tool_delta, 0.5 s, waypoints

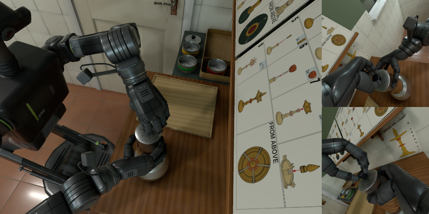R -29 527 278, 23 26 94, 97 0 -24, 61, tips 15 10 124, 21 85 125, 4 86 125, -13 86 122, -28 89 109. L -32 462 280, 3 100 1, -56 1 83, 18, tips 15 -31 124, 21 -63 125, 3 -65 125, -13 -60 122, -28 -62 110. Base. Camera 760, 1 80 60, 100 -2 0

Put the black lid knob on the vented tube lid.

R500500500500500500485t502527496i500485499m500492499r501495500l500500500 L499501501501499550506t500504500i500496500m500496501r500497500l500497500 B500499500
